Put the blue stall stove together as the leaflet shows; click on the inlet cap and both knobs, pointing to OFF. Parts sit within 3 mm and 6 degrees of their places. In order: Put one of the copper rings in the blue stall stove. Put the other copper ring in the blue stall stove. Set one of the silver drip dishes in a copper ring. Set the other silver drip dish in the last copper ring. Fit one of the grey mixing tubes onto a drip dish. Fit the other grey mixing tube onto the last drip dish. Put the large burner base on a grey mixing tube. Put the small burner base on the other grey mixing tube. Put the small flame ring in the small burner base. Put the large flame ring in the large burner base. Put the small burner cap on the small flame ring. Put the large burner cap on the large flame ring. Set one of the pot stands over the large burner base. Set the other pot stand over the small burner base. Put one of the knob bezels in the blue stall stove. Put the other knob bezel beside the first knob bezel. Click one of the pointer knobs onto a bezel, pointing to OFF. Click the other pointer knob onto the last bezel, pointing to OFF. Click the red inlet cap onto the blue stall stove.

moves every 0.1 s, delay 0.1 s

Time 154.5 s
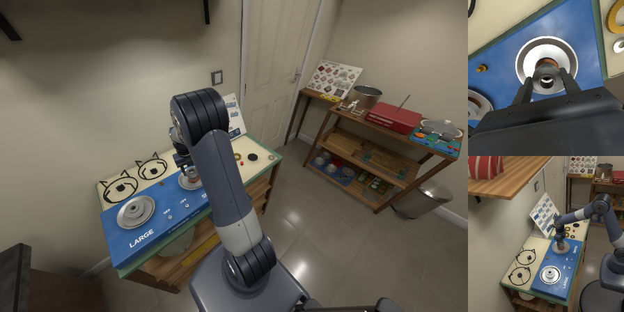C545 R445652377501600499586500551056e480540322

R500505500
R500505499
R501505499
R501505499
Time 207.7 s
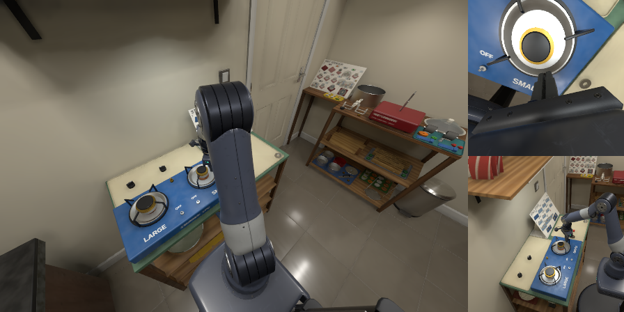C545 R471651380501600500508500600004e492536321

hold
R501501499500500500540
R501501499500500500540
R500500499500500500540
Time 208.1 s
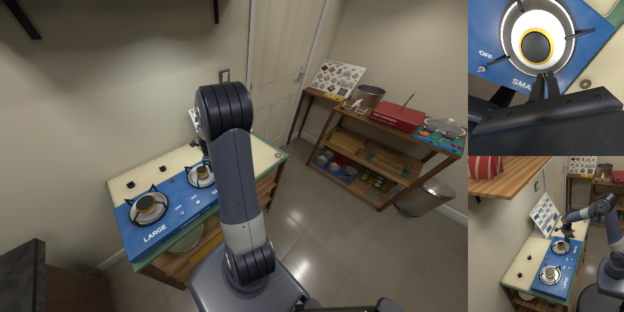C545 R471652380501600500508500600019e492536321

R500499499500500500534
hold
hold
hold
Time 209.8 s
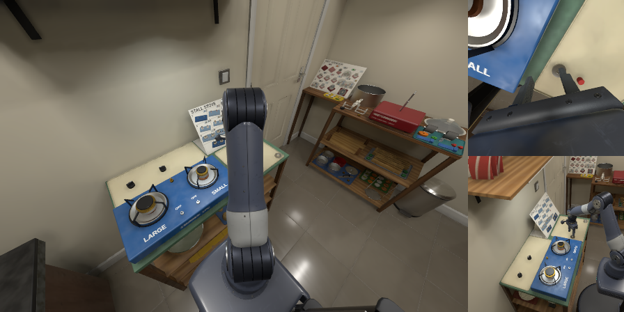C545 R501663402500600499504501600053e505549341

R515520510
R508510505
hold
hold
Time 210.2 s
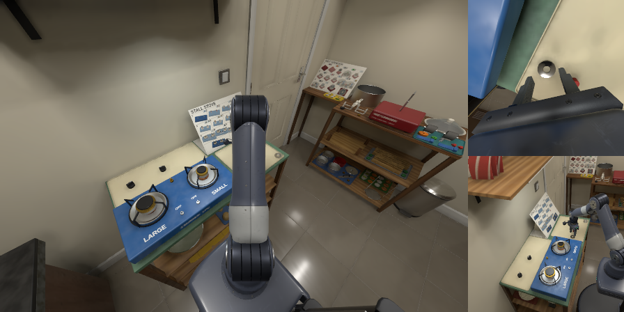C545 R507671406500600500504500600053e507553345

hold
hold
hold
R499500499
hold
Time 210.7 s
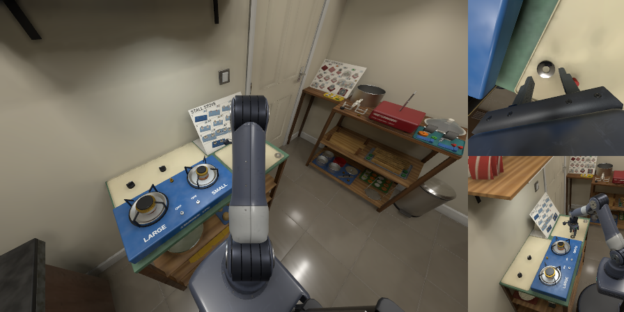C545 R507671406500600500504500600053e507552345

hold
hold
R500509499
R500519499
R500523499
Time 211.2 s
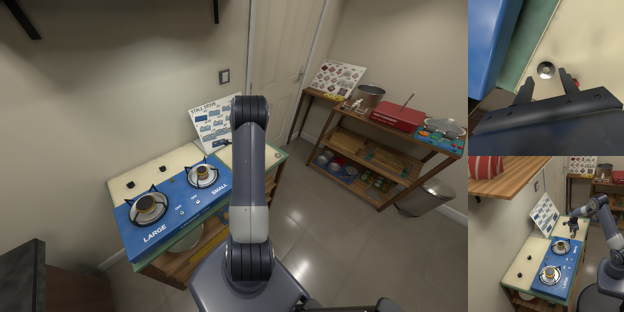C545 R506674406500600500504500600053e507555347

R500519500
R500511500
hold
R500499499
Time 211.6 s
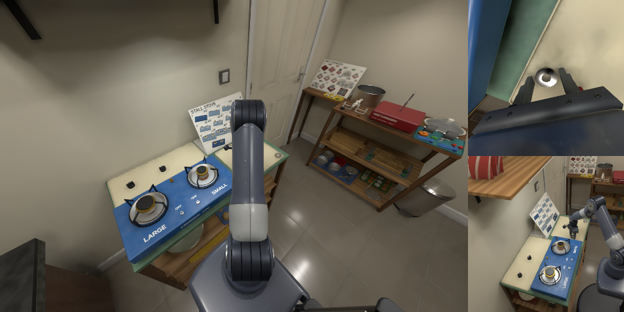C545 R506680406500600500504500600053e507558350

hold
R500500499500499500478
hold
R500499499500500500500
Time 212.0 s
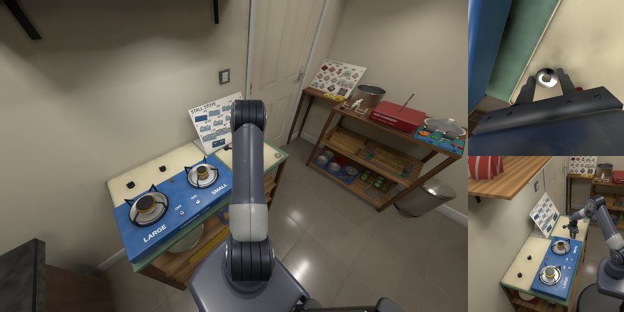C545 R506681406500600500503500600042e507558350

hold
R500498499
R499490498
R497479495500501500500
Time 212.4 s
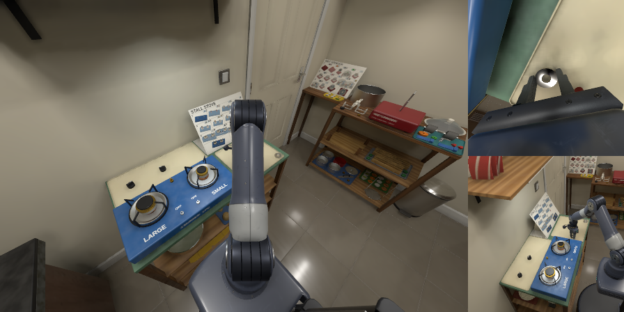C545 R506679406500600500503500600042e507556349

R491466487500503500500
R483455478500504500500
R478452470500505500500
R475454466499505500500
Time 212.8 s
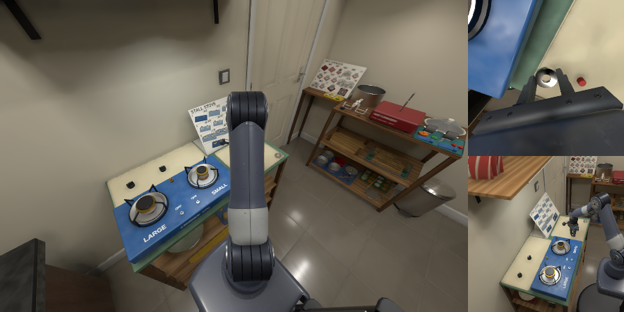C545 R500661397500600500509500600042e503544336

R472457464499506500500
R470461462499507500500
R468467458500507501500
R466477456500508501500
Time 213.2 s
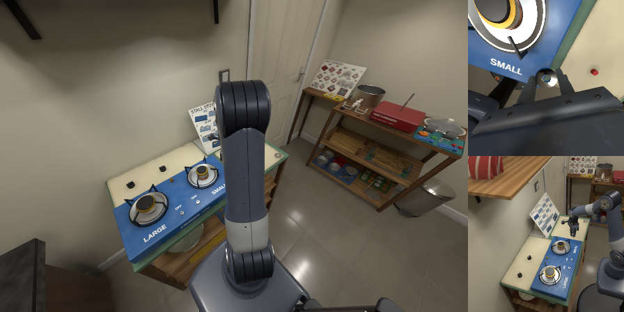C545 R487645381500600500518499598042e500533316

R464491453499508501500
R463505453499508500500
R463517453499508500500
R464523454499508501500
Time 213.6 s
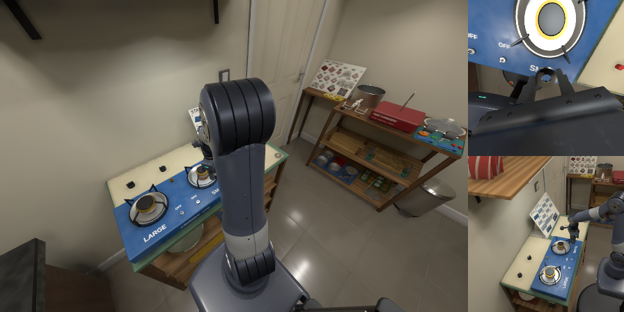C544 R469646359501600500532500595042e497529304

R466525457500508501500
R469524460500507501500
R477519470499505501500
R485513481499504501500
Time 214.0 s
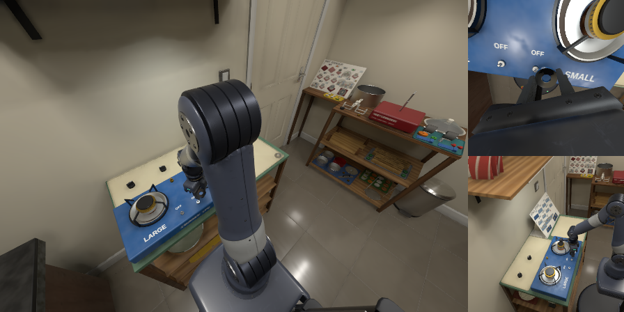C544 R458655345501600500540499592042e491530302

R493506491
hold
hold
hold
hold
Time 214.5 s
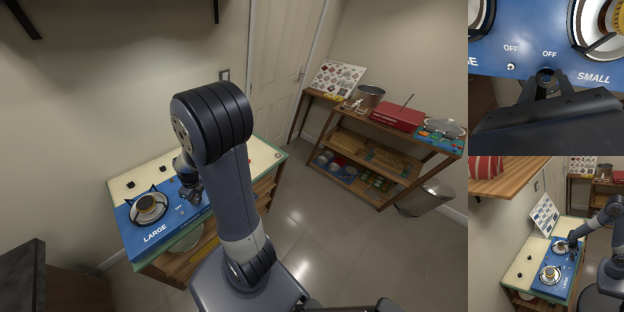C544 R456656342500600500542500591042e489530303

hold
R501500501
hold
hold
R500500500
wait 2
R501501500
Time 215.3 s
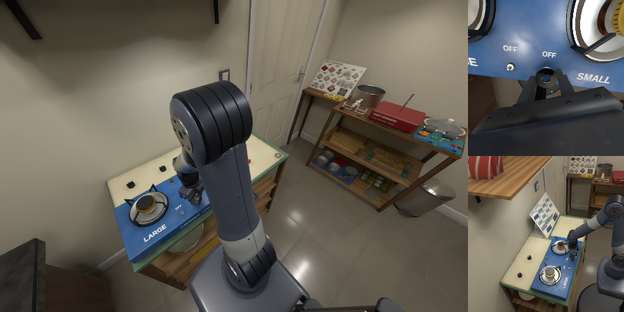C544 R456656342500600500541500591042e489530303

R501504501
R500505501
R500504500
R500504500
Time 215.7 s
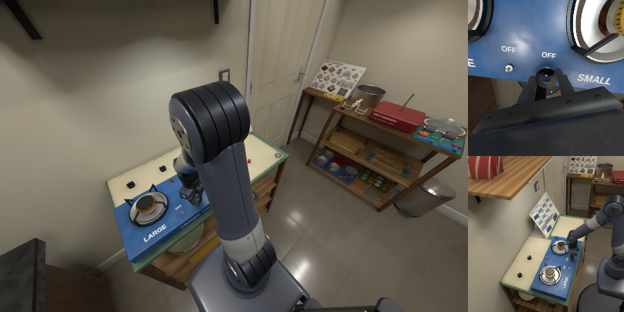C544 R456658343500600500541500591042e488531304

R501505500
R501505500
R501505500
R500504500
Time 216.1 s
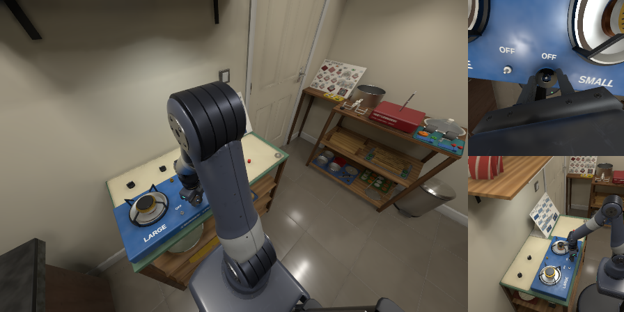C544 R456660343500600500541500591042e487532306

R500504500
R501505500
R501505500
R501504500
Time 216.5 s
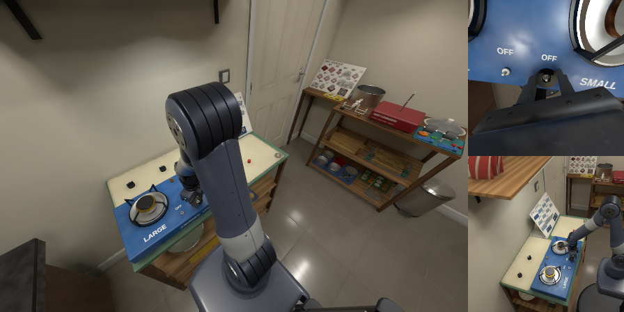C544 R456663343500600500541500591042e485533308

R501504499
hold
hold
R500501500500500500511
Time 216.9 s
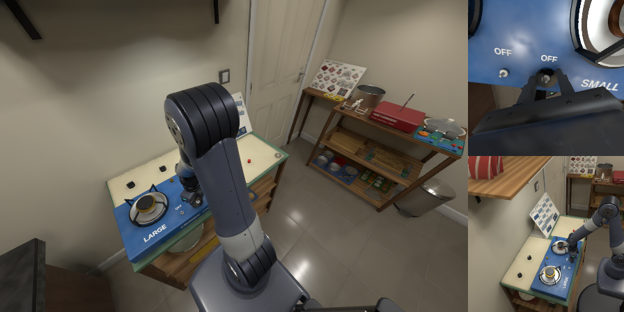C544 R456664343500600500541500591042e485533308

hold
hold
hold
R501498500
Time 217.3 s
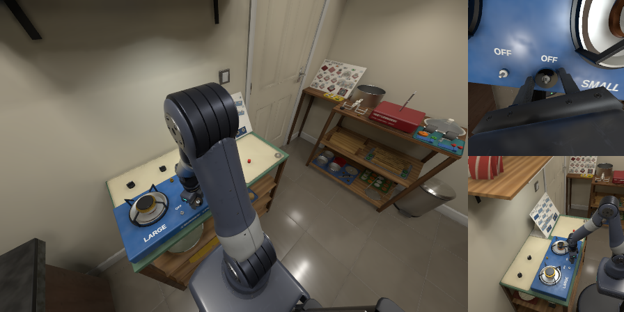C544 R456664343500600500541500591053e485533309

R502489501
R504480502
R512475509500499500500
R521476517500498500500
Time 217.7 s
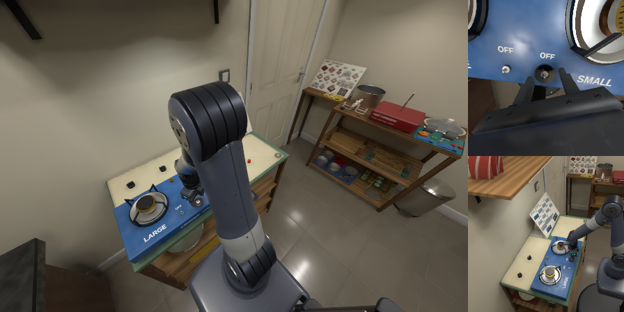C544 R459657345500600500541500591053e490530304

R531486526500498500500
R539497532500497500500
R545503537500496499500
R548505539501496499500
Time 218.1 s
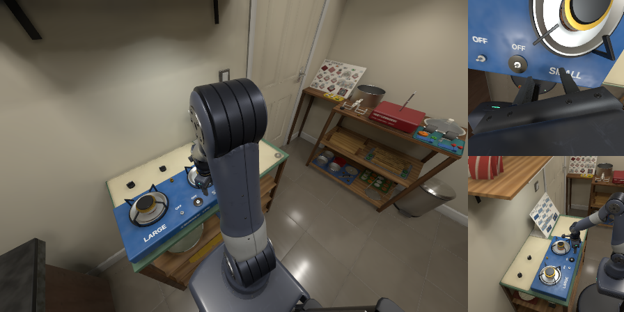C544 R474654358500600500537501593053e496530307

R549506540501496499500
R548506540500497499500
R548506540500497499500
R549506540501496499500
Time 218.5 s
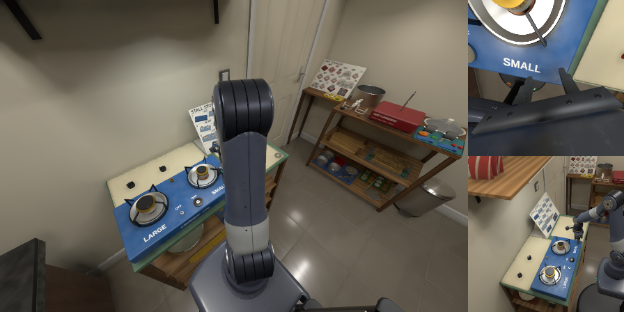C545 R495656375500600499532501595053e502534319

R549506540501496499500
R548507539500496500500
R548509539500496500500
R548510539501496499500
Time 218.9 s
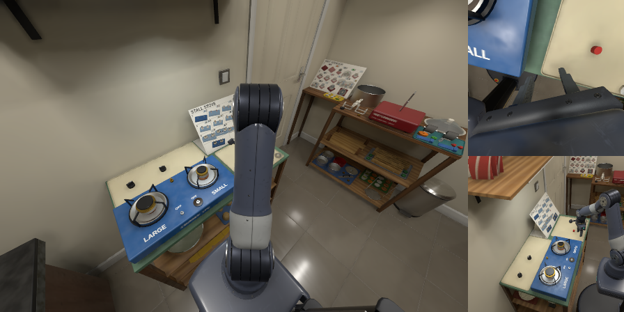C545 R516660392499600499526501597053e511542332

R547510539501496499500
R547510539501496499500
R548510540500496499500
R548510539500497499500
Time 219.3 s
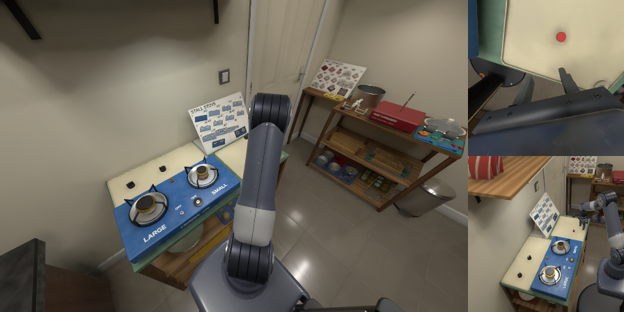C545 R537664409500600499520501598053e522553344

R547510539501497499500
R547510539501496500500
R546510538501496500500
R542509535501497499500
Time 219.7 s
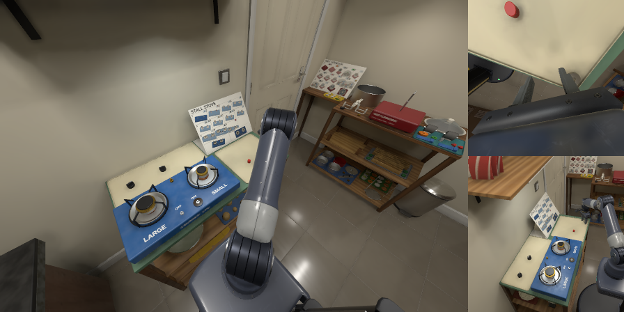C545 R557668426499600499515501599053e533571355

R532507526501497499500
R519504516
R509501508
hold
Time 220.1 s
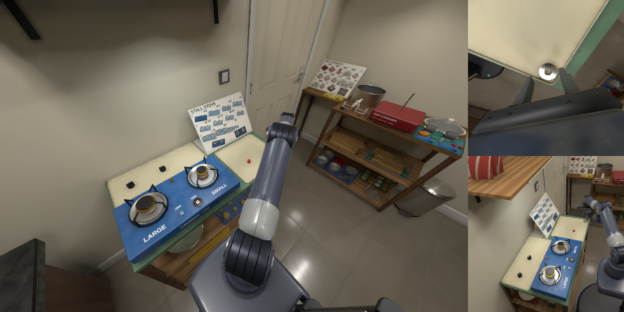C545 R567671434500600500512500599053e538584360

hold
R499499499500500500500
hold
R499499499500500500494
hold
